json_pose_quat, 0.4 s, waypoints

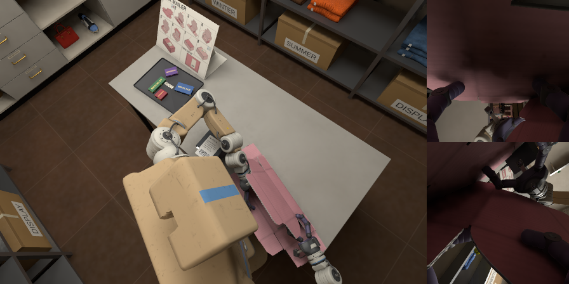R 339 -94 82, 7 100 -5, -75 9 65, 47, tips 0 -32 133, 0 32 131. L 276 25 17, 13 -72 -68, 98 18 -1, 79, tips 0 48 146, 0 -48 146. Base. Camera 85 -104 1125, 11 40 -91, 88 -46 -9
{"right": {"position": [0.339, -0.094, 0.082], "rotation": [0.307, -0.279, 0.670, 0.616], "gripper": 0.047, "thumb": [0.000, -0.032, 0.133], "index": [0.000, 0.032, 0.131]}, "left": {"position": [0.276, 0.025, 0.017], "rotation": [0.303, 0.588, 0.704, -0.257], "gripper": 0.079, "thumb": [0.000, 0.048, 0.146], "index": [0.000, -0.048, 0.146]}, "base": [0.000, 0.000, 0.000]}

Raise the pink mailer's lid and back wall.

{"right": {"position": [0.362, -0.093, 0.094], "rotation": [0.260, -0.236, 0.694, 0.628], "gripper": 0.050, "thumb": [0.000, -0.035, 0.133]}, "left": {"position": [0.276, 0.026, 0.009], "rotation": [0.298, 0.590, 0.707, -0.251], "gripper": 0.078, "thumb": [0.000, 0.046, 0.147], "index": [0.000, -0.048, 0.147]}}
